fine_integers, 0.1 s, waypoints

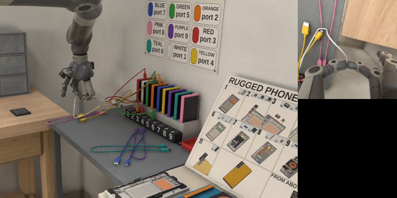R 723 182 53, 15 11 -98, 14 98 14, 0, tips 0 -12 157, 30 95 176, 0 6 160, -30 94 176. Base. Camera -263 -810 473, 80 53 -29, 56 -83 4
72296,18220,5264,2226,29862,1898,0,0,-1165,15746,3035,9459,17622,0,594,15973,-3034,9413,17612,0,0,0

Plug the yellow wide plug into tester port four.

71482,15856,4764,2290,29819,1917,0,0,-302,15192,3034,9480,17642,0,-792,15085,-3034,9491,17598,-9,-1,5
